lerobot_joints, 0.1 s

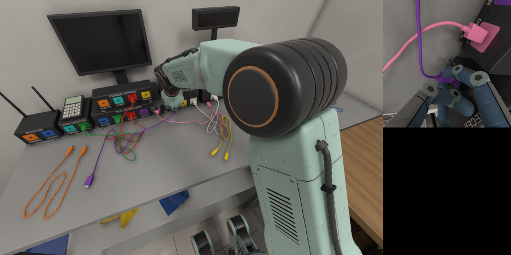R joints -11 17 86 -18 40 29, 633 68 43, 44 -9 -89, 89 -11 45, 22, tips 0 28 102, 11 -6 142, -16 0 146. Torso joints 48. Base. Head -21 47. Camera 89 182 490, 64 -24 -73, -35 -94 0
{"j1.pos": -10.6, "j2.pos": 17.2, "j3.pos": 85.9, "j4.pos": -18.5, "j5.pos": 39.7, "j6.pos": 29.1, "grip.pos": 16, "thumb_x.pos": 0.0, "thumb_y.pos": 28.5, "thumb_z.pos": 102.4, "index_x.pos": 11.4, "index_y.pos": -5.6, "index_z.pos": 142.3, "middle_x.pos": -16.1, "middle_y.pos": 0.2, "middle_z.pos": 145.8, "t1.pos": 48.4, "forward.pos": 0.0, "left.pos": 0.0, "turn_left.pos": 0.0, "pan.pos": -20.6, "tilt.pos": 47.0}

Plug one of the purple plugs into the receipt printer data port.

{"j1.pos": -10.3, "j2.pos": 17.4, "j3.pos": 85.9, "j4.pos": -18.0, "j5.pos": 38.7, "j6.pos": 28.3, "grip.pos": 5, "thumb_x.pos": 0.0, "thumb_y.pos": 28.4, "thumb_z.pos": 102.4, "index_x.pos": -12.0, "index_y.pos": -0.1, "index_z.pos": 132.0, "middle_x.pos": 8.8, "middle_y.pos": -3.0, "middle_z.pos": 133.7, "t1.pos": 48.3, "forward.pos": 0.1, "left.pos": 0.0, "turn_left.pos": 0.0, "pan.pos": -20.6, "tilt.pos": 47.0}
